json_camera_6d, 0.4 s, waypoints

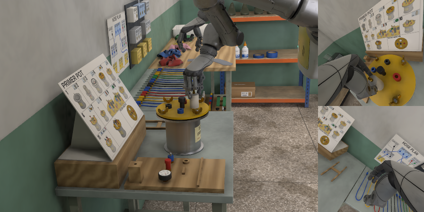R 145 -264 1861, 6 94 34, -99 0 17, 44, tips 14 20 134, 26 81 135, 7 81 136, -11 44 71. L 131 -46 1497, 7 94 34, 75 -27 61, 15, tips 15 -29 134, 17 -74 135, 7 -47 78, -11 -44 69. Base. Camera 687, -6 -94 -34
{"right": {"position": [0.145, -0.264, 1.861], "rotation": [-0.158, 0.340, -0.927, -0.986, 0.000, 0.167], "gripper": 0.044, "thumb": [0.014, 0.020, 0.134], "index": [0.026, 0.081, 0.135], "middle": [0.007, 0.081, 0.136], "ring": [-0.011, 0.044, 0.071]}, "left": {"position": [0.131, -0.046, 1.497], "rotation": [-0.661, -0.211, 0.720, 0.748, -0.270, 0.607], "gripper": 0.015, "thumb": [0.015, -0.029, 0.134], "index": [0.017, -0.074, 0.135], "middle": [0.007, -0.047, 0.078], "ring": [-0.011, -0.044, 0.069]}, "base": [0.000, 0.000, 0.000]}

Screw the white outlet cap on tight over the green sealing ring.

{"right": {"position": [0.146, -0.264, 1.861], "rotation": [-0.158, 0.341, -0.927, -0.986, 0.000, 0.168], "gripper": 0.045, "thumb": [0.014, 0.021, 0.134], "index": [0.026, 0.081, 0.135], "middle": [0.007, 0.081, 0.136], "ring": [-0.011, 0.044, 0.071]}, "left": {"position": [0.130, -0.046, 1.497], "rotation": [0.100, -0.343, 0.934, 0.993, -0.031, -0.118], "gripper": 0.000, "thumb": [0.018, -0.056, 0.125], "index": [0.021, -0.046, 0.125], "middle": [0.007, -0.047, 0.074], "ring": [-0.011, -0.044, 0.065]}, "base": [0.000, 0.000, 0.000]}
